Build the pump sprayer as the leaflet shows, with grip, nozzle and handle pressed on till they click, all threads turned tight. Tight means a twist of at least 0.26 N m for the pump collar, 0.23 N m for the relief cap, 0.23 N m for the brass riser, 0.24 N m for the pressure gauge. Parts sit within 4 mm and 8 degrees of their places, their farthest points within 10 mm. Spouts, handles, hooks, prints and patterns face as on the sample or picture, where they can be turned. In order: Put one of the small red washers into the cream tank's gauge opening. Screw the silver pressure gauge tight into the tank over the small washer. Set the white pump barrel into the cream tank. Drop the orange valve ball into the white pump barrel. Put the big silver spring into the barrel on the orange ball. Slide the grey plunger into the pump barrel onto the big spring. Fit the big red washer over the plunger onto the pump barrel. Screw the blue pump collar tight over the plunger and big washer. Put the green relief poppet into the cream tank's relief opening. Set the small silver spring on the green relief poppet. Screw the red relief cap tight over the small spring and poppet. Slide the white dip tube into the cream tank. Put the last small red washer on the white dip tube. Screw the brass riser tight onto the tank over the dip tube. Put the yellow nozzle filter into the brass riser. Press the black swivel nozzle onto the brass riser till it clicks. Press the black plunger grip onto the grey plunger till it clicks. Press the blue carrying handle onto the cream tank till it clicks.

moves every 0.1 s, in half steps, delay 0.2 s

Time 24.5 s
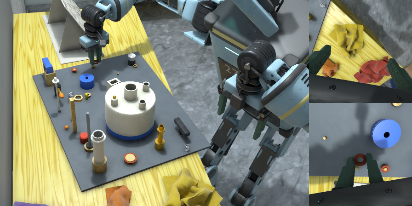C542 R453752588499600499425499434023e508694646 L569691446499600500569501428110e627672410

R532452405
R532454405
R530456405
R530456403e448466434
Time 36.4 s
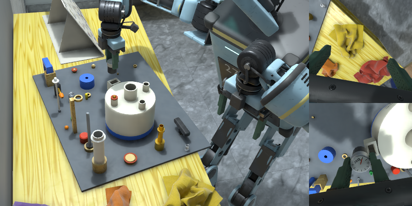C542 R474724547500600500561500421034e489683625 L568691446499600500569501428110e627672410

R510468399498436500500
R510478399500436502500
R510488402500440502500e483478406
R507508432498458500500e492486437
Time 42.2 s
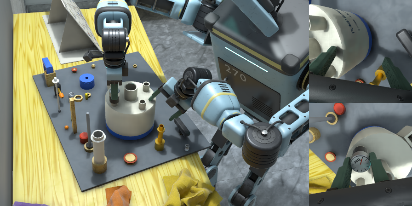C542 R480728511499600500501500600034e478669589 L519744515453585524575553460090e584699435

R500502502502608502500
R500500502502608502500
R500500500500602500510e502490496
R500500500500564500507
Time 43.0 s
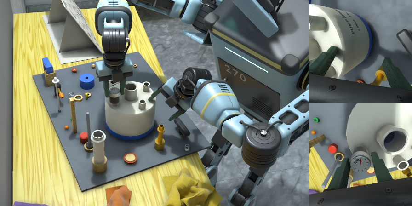C542 R480728512499600500594501534041e479666589 L519744515453585524575553460090e584700435

R500500500500412500500
R498500500500394500500e498506496
R498500500502390500500
R500500500502390500500
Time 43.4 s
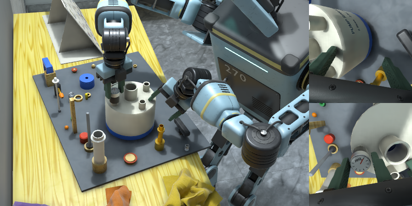C542 R480728512499600500570501572041e479667589 L519744515453585524575553460090e584700435

R500500500500390498500e498508498
R500500500500392498500
R500500500500392500500
R500500500500390500500e500502500
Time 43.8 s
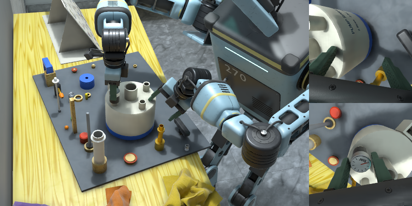C542 R480727512499600501494499600041e478669589 L519744515453585524575553460090e584700435

R500500500500390498500
R500500500500390498500
R500500500500390500500
R500502500500390500500e500502500
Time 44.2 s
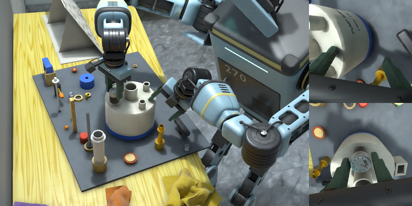C542 R480727512499600500422499563041e478670589 L519744515453585524575553460090e584700435

R500500500500390500500
R500500500502390498500
R500500500502390498500
R500500500500388498500e498506500
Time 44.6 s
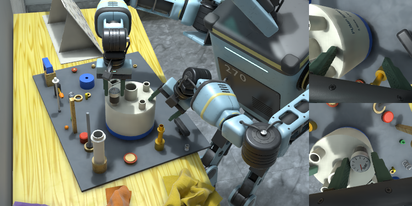C542 R480727512499600500401499485041e478671589 L519744515453585524575553460090e584700435

R500500500500390500500
R500500500500390500500
R500500500500390498500e500502502
R500500500500392498500
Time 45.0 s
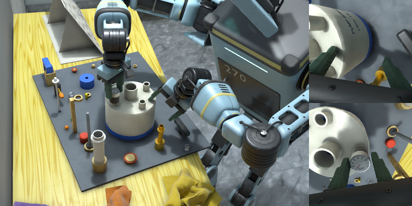C542 R480727512499600500446500416041e477673589 L519744515453585524575553460090e584700435

R500500500500390500500
R500504500502390500500
R500500500502390498500e498504498
R500500500500390498500
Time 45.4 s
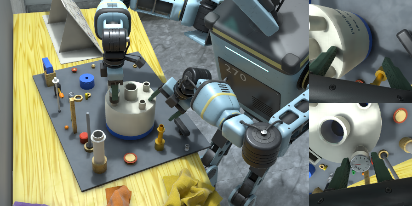C542 R480727512499600500526501403041e477675589 L519744515453585524575553460090e584699435

R500498500500392500500
R500498500500390500500e500500498 L500500500
R500502500502398498500
R500500500500436498500
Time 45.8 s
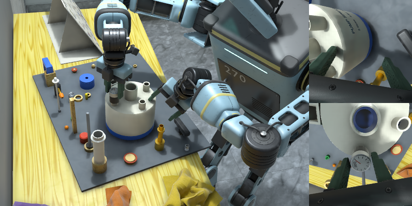C542 R480727512499600500589501454041e477676589 L519744515452585524575553460090e584700435

R500502500500478500500
hold
R500500500500500500488
hold
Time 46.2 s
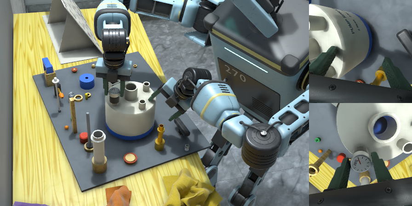C542 R480728512499600501600501492041e477677589 L519744515452585524575553460090e584700435

hold
hold
R500500500500500500493
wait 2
R500502500500548500500 L500506500
R500502500500594502500e500496500 L498512502
R500504500500608502500 Le500502502
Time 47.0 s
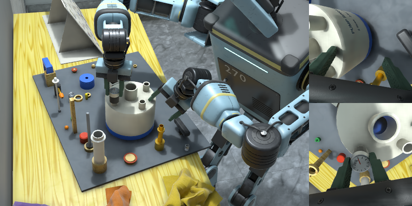C542 R480728512499600501600501492034e477677589 L519744515453585524575553460090e584700435

R500506500500608502500
R500506500500610502500
R500506500500610502500
R500506500500610502500e500496498
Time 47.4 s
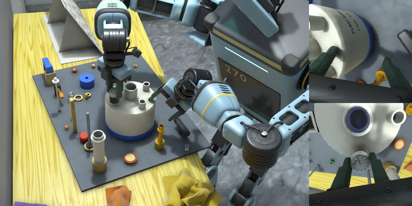C542 R480728511499600500566501425034e477675589 L519744515451584525574555461090e584700435

R500506500500610500500
R500506500500608500500
R500506500500610502500e500490500
R500506500500610502500
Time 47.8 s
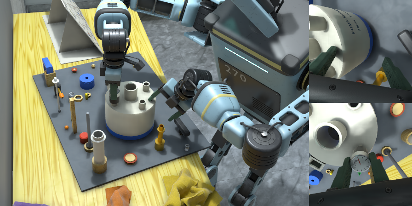C542 R480728512499600500489500401034e477675589 L519744515451583525574555461091e584701435

R498506500500610502500
R498506500500610502500
R498506500500610502500e500494502
R498506500500610502500
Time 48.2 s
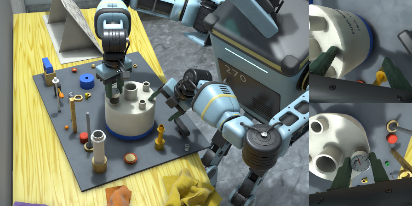C542 R480728512499600501419500441034e477673589 L519744516451583525574555461090e584701435

R498506500500612502500e500492500
R498506500500610504500
R498506500500610504500e502490500 Le496500504
R498506502500610502500
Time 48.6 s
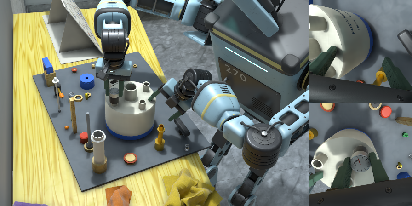C542 R480728512500600500402500521034e477672589 L519744516451584525574555461090e584700435

R498506502502612502500
R498506502502610502500e502490498
R498506502502610502500
R498506502502608502500
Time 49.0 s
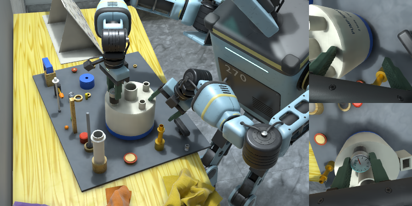C542 R480728512500600500450500587034e478671589 L519744516451583525574555461090e584700435

R500504502502610502500
R500504502502610502500e502490498
R500502502500610500500
R500500500500608500500e504484500
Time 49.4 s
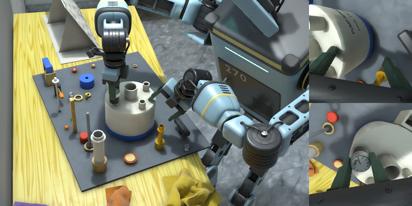C542 R480728511499600500531500595034e478669589 L519744516451584525574555461090e584700435

R500498500500602500510
R500498500500562500507
R498498500500522500500
hold
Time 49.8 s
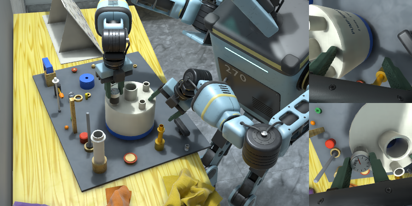C542 R480728512499600500590501543039e479666589 L519744516451583525574555461090e584700435

R498502500500492500500
R500502502500454500500
R500500502500412500500
R498500500500394500500
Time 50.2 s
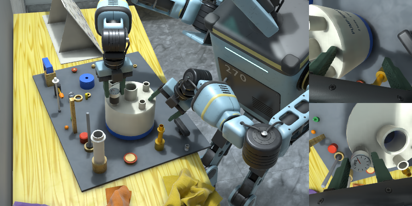C542 R480728511499600500593501536041e479666589 L519744516451584525574555461090e584700435

R498502500502390500500e498506498
R498502500502392500500
R500500500500390498500
R500500500500390498500e500502502
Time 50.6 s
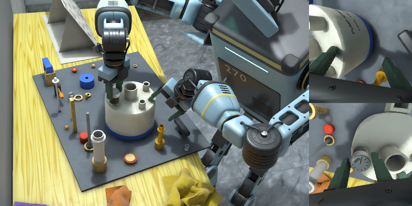C542 R480728512499600500544500590041e478668589 L519744516451584525574555461090e584700435

R498502500500392500500
R500500500500390500500
R498500502500390498500
R498502500500390498500e498508498
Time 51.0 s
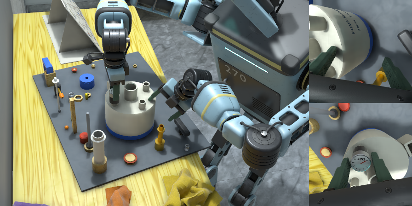C542 R480728511499600500464499593041e478670589 L519744516451583525574555461090e584700435

R498502500500390500500
R500500500500390500500
R500502502502390498500e498504500
R498500500500390498500
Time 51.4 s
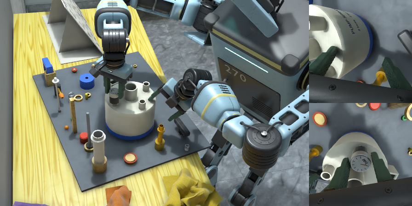C542 R480728511499600500407499536041e478672589 L519744516451584525574555461090e584700435

R498500498500390500500
R500502500500390500500e498502500
R500500500500390498500
R498500500500390498500
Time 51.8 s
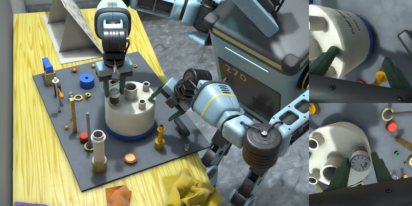C542 R480728512499600500411499455041e477673589 L519744516451584525574555461090e584700435

R498502500500390500500
R498502500500390500500e500500500
R500500500502390498500
R500500500502390498500
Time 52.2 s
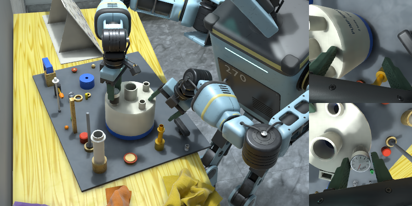C542 R480728512499600500474500403041e477675589 L519744516451584525574555461090e584700435

R500502500500392498500
R498500502500390500500e500502502
R498500502500390500500
R500500500500390498500
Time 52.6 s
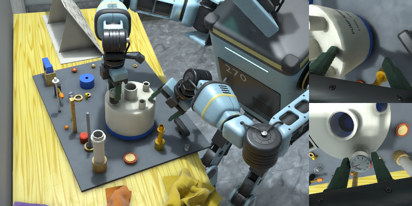C542 R480728511499600500554501416041e477676589 L519744516451584525574555461090e584700435

R498502500502396498500
R498502500500438500500
R500500500500478500500e500496498
hold
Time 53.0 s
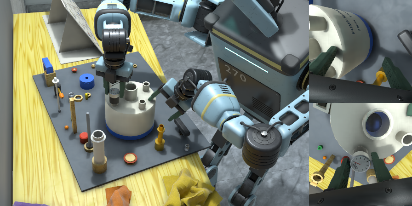C542 R480728512499600501598501482041e477677589 L519744516451583525574555461090e584700435

R498500500500500500488
hold
hold
hold
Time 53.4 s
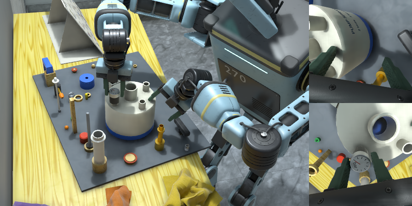C542 R480728512499600501600501492036e477677589 L519744516451583525574555461090e584701435

R500502500500502500492
hold
hold
R500504500500546500500
R500504500500592500500e502492502
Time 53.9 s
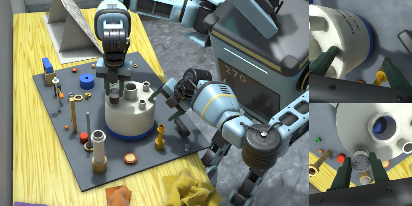C542 R480728512499600501600501491035e477677589 L519744516451584525574555461090e584701435

R500506498500610502500
R500508498500610502500
R500508500500610502500
R500508500500610502500e500496500
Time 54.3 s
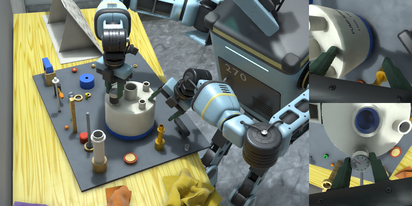C542 R480728511499600501581501441035e477675589 L519744516451584525574555461090e584699435

R500508500500610502500e500494498
R500508500500610502500e500498498
R498508500500610502500e500492500 L500510498
R498508500500610502500
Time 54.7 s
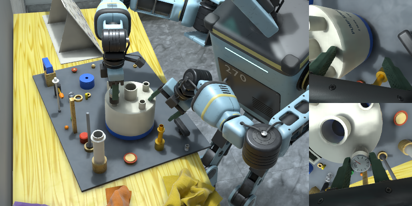C542 R480728511499600500510500400035e477675589 L519744516451583525574555461091e584701435

R498508500500610502500
R498508500500610502500
R498508500500610502500e500492500
R498508500500610502500
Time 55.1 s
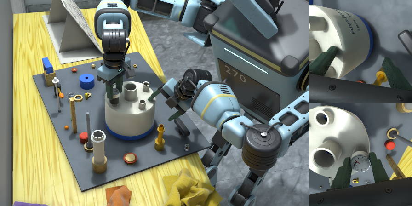C542 R480728511499600500433500426035e477674589 L519744516451583525574555461091e584701435

R498508500500610502500
R498508500500608502500
R498508502502610502500e500494500
R498508502502610502500e500490498
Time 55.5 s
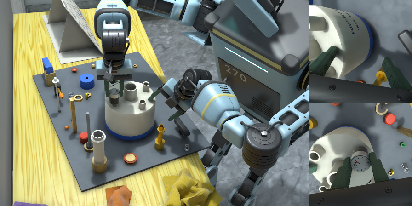C542 R480728511500600500400500500035e477673589 L519744516451583525574555461091e584700435

R498508502502610502500e500492498
R498508502502610502500e502492498 Le496500504
R498508502502610502500e502490498
R498508502502610502500
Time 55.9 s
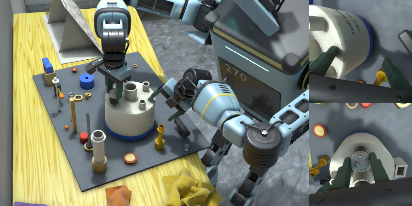C542 R480728511500600500433500574035e478671589 L519744516451584525574555461091e584700435

R498508502502608502500
R498506502502610502500
R500506502502610502500e502490498
R500504502502610500500
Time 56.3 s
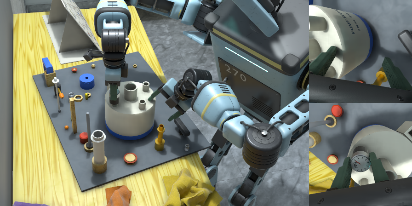C542 R480728511500600499510501600035e478670589 L519744516451583525574555461091e584700435

R500502502502610500500
R500500502502604500510e502490496
R500500502502564500507
hold
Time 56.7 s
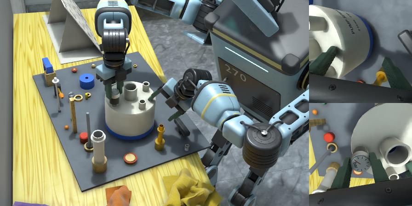C542 R480728511499600500580501560035e478668589 L519744516451583525574555461091e584700435

hold
R498500500500492500500
R498502500500454500500
R498502500500412500500
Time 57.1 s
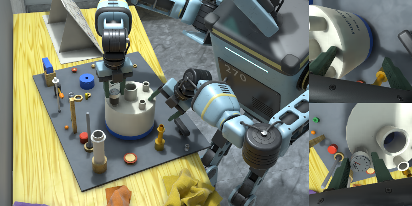C542 R480728512499600501594501535042e479667589 L519744516451583525574555461091e584700435

R500500500500394498500e500502500
R500500500500390498500
R498500498500392500500
R498500498500390500500
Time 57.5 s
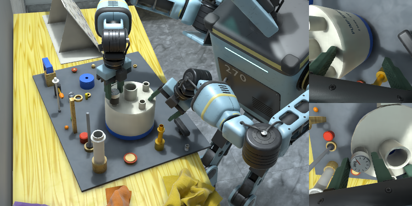C542 R480728512499600500561500579042e478668589 L519744516451583525574555461090e584700435

R500502500500390500500e498508500
R500502502500390500500
R498500500500390498500
R498502500502390498500e498506496
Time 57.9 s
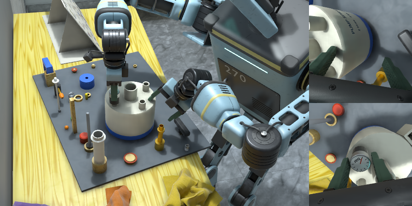C542 R480728512499600500483500599042e478670589 L519744516451584525574555461091e584700435

R498500498500390500500
R500500500500390500500
R500502500502390498500e498506500
R500500500500390498500
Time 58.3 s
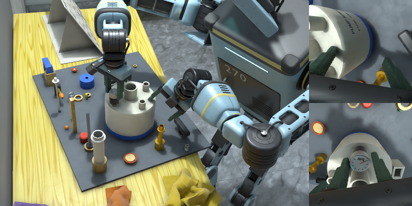C542 R480728511499600500415499553042e478672589 L519744516451584525574555461091e584700435

R500502500500390498500e498500500
R500502500500390500500
R498500498500390500500
R498500500500390498500
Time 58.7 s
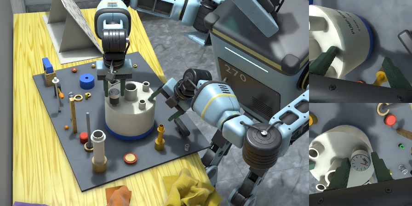C542 R480728512499600501404500473042e477673589 L519744516451583525574555461091e584700435

R498502500500392498500e500500502
R500502500500390500500
R500500500500390500500
R498500500502390498500
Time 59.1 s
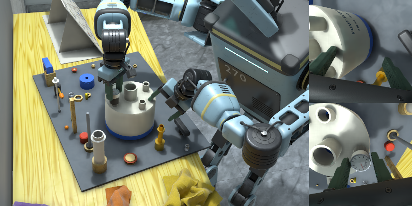C542 R480728512499600500455500411042e477674589 L519744516451583525574555461090e584700435

R498500500502390498500
R500502498500390500500e500500502
R500502500500390500500
R500500500500390498500
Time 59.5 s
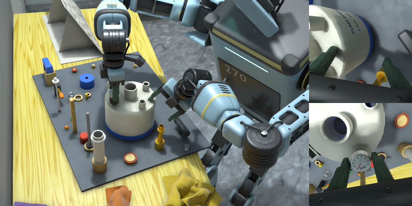C542 R480728511499600501536501407042e477676589 L519744516451583525574555461091e584700435

R498500500502390498500
R498500500502398500500e500498500
R500500500500436500500
R500500500
